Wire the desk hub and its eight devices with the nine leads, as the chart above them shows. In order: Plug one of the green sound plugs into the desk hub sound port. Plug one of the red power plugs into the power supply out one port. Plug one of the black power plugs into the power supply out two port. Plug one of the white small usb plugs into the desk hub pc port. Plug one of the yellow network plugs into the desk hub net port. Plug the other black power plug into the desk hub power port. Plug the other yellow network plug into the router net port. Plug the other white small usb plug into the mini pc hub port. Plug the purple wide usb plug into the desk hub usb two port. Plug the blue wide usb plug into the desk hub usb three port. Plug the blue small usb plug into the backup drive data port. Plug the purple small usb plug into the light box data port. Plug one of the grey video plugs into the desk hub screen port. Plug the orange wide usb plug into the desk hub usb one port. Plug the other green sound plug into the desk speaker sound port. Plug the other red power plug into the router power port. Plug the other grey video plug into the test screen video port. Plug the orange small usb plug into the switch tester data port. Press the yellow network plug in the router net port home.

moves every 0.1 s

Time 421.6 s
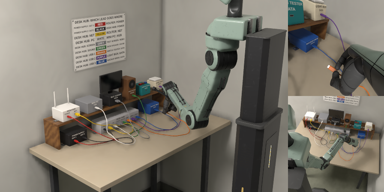C519 R531737841475595517556500583000t523543629i525566630m508554576r486552567e564699725

R505535491500498500500t504514491i502491496m500500499r500501500
R503527495
R501521498t504516490i502490495
R500517499t503511492i501494497
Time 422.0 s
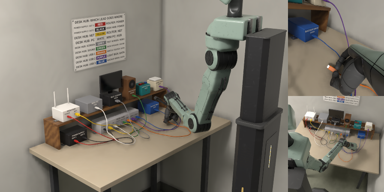C519 R533750838474595516554500584000t523543629i525566630m508554575r486553567e566701721

R500511499t503510493i500495498
Rr500499500
Rt503512492i501493497m500500501
R500501500500499500500t503513492i502492497
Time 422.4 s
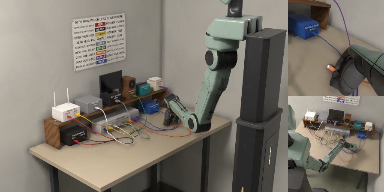C519 R533753838474595517554500584000t524543628i525567630m508554575r486552567e566701721

Rt502511493i501494498
R500501500t502513492i501492497
Ri501491496
Rt501506496i501496498
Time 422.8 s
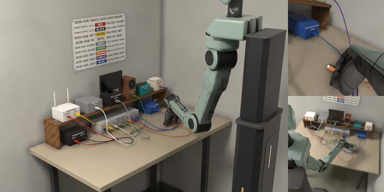C519 R533753838474595516553500585000t523543628i525567630m508554576r486552567e566701721

Rt501500500i501500500
Rt500499500i500501500
Rt500499500
Rt500498500i500501500
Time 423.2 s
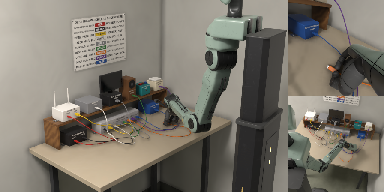C519 R533753838474595516553500585000t524542628i525568630m508554576r486552567e566701721

Rt500497500i500502500
Rt500494500i500507500m500499502r500499502
Rt499495501i499508501m500499506r500498506
Rt499498501i499505501m500500507r500499507
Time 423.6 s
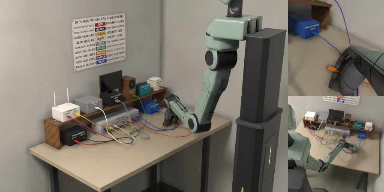C519 R533753838474595516553500585008t524536628i525574630m508553578r487550569e566702721

Rt499501501m500500507r500499507
Rm500500507r500499506
Rt499501500i499499500m500499506r500499505
R500494500
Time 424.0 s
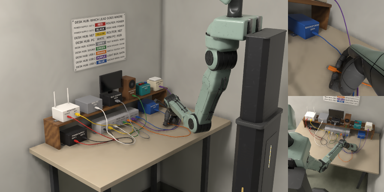C519 R533753838474595516553500585008t523537629i524575631m508553587r487549578e566701721

R501485500
R507482495500502500500m500500501
R514484488500504500500r500500501
R517489485500505500500
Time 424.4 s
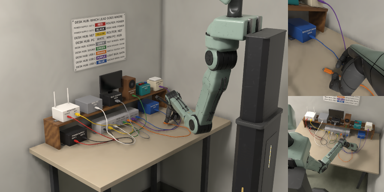C519 R535747837474595517555500583007t522537629i524575631m508552589r487549579e568703718

R516494487500504500500
R511498492
R504500497499501500500
hold
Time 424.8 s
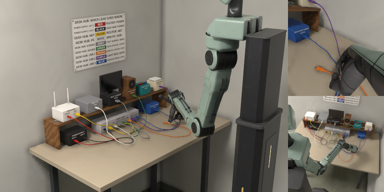C519 R541745832475595518559500581007t522538629i524575631m508552589r487549580e570704714

hold
R494504506500498500500
R488508511500495500500
R485511513500494500500
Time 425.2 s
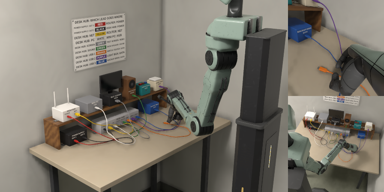C519 R538747834475595517556500583007t522538629i524575631m508552589r487549580e568703717

R485513513500494500500
R489513509501495500500
R493512505501497500500
R497512502
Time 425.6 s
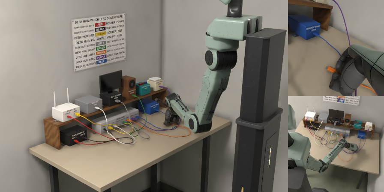C519 R533752839474595515550500586007t522538629i524575631m508552589r487549580e567702721

R499510501
R500507499
hold
hold
Rt500502501i500497500
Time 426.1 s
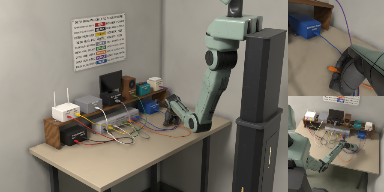C519 R533754839473595516550500587006t522538628i524575630m508552589r487549580e567701721

Rt500503501i501495500
hold
R501506500i501495500
Rt500502501i500496500
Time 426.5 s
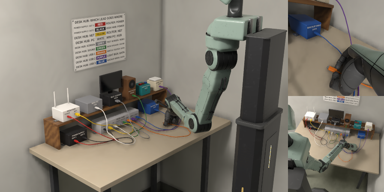C519 R532754839473595516550500587002t523540628i525570630m508552589r487549580e567701721

Rt500498501i499500500
Rt500506497i501493496m500500498r500500498
Rt501515493i503486492m500499496r500500496
Rt502522489i504481488
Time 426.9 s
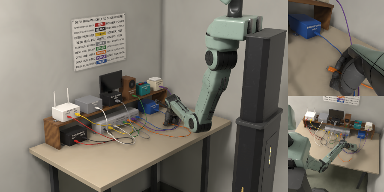C519 R533754839473595516550500587000t523541627i525567629m508552587r487549578e567701721

Rm500500496r500500496
R500502499t503521490i503480488m500500496r500500497
R500495499i504480488m500500496r500500497
R500488499m500500496r500501497
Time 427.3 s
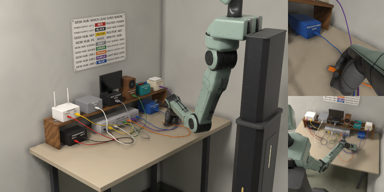C519 R533753839474595516550500586000t522542627i525567630m508552582r487549573e567701721

R500484500t503517491i503483490m500500496r500501497
R500488500t503513494i503487493m500500496r500501497
R500494500t502509496i502491495m500500497r500501497
Rm500501497r500501497
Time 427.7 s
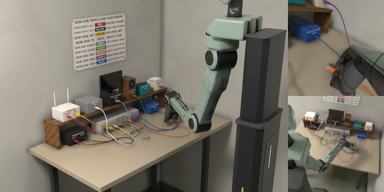C519 R533748839474595516550500586000t522542628i525566630m508552577r486550570e567701721

hold
hold
hold
R500505500501500500500
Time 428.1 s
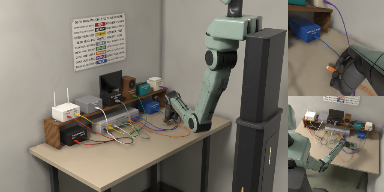C519 R533748839474595516550500586000t523542628i526566630m508553576r486551568e567701721

R500510500502500499500
R500512499
R500510500502500499500
R500506500
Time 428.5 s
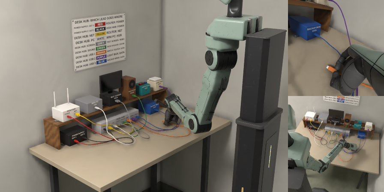C519 R533753839475595518550497586000t523542628i526566630m508553575r486551568e567702720

hold
Ri501493496m500501500r500501500
hold
Rt501508496
Rt500503499i500498499r500499500
Rt500499500i500501500m500499500
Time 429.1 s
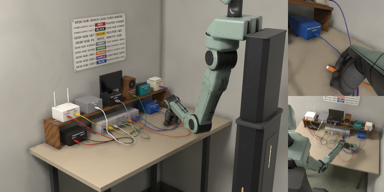C519 R533753839475595519550496586000t523542628i526566630m508554575r486552568e567702720

hold
Rt500498500i500501500
Ri500501500
R500501500t500496500i500503500
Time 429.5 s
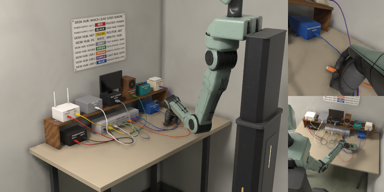C519 R533753839475595518550496586001t523540628i526568630m508553575r486551568e567702720

Rt500496500i500504500
hold
Ri500501500
Ri500499500
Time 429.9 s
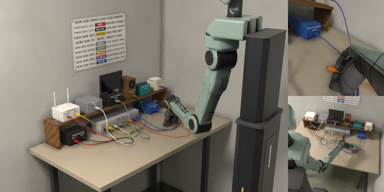C519 R533753839475595518550496586006t523537628i526571630m508553575r486551568e567702720

hold
Rt500501500
hold
hold
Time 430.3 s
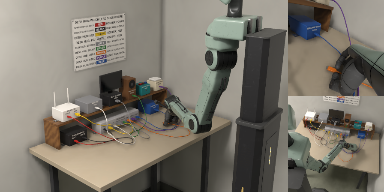C519 R533753839475595518550496586005t523537628i526570630m508553575r486551568e567702720

Rt500501500i499501500m500500501r500500501
Rt500501500i499502500m500499507r500498506
R500500500500499500500t500501501i499503501m500501509r500497508
R500500501500496500500m500501509r500498508
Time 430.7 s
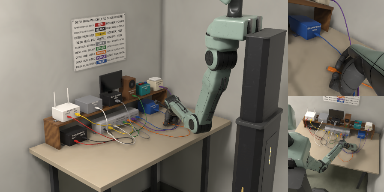C519 R533753839475595518550496587005t523538628i525572630m508552582r487549573e567702720

R500500501500494500500m500500507r500500506
R500503501500495500500t499501500
R500506501
R500507500
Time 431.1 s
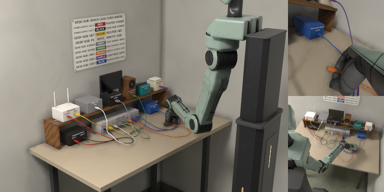C519 R532753839474595517544496590004t523539628i524573631m508552588r487549579e568702720

hold
Rt499500502
hold
Ri499499500m500500501r500500501
Rt500503501i500495500
hold
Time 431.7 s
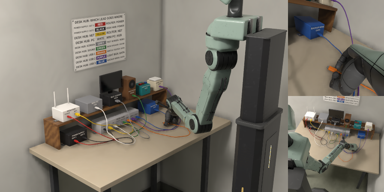C519 R532754839473595517544497590003t523540628i524572631m508552589r487549580e568702720

Rt500503501i501495500
Rt500501500i501497499
Rt501510496i502490494m500500497r500500497
Rt502518491i504483489m500499496r500500496
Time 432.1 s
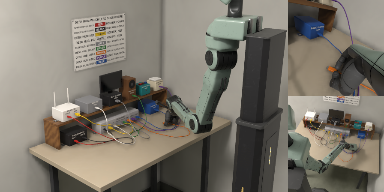C519 R532754839473595517544497590000t523542627i525568630m508552588r487549578e568702720

Rt502521489i504480487
Rt502522489m500500496r500500497
R501499500i504481488m500500496r500500497
R501492500i504481488m500500496r500500497
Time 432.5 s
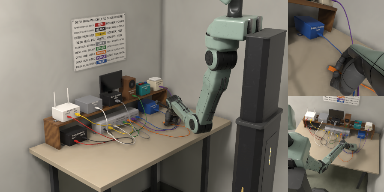C519 R533753839474595516544497590000t522543627i525567630m508552583r487549574e568702720

R501486501m500500496r500501497
R500485500t503518490i504483490m500500496r500501497
R500490500t502514492i502487492m500500496r500501497
Rt502510495i502491495m500500497r500501497
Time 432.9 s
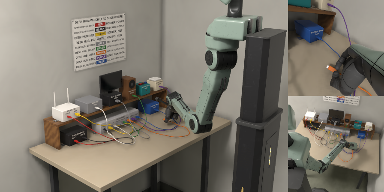C519 R533748839474595517544496590000t523543628i527566630m508552578r487550570e568702720

Rt501509495i501492496m500501497r500501497
R500500500
Rm500502499r500501498
hold
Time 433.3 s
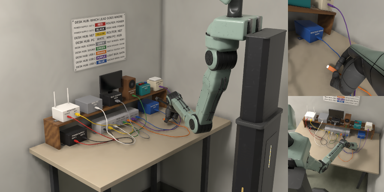C519 R533748839474595517544496590000t522543629i525566630m508554575r486551567e568702720

hold
hold
hold
hold
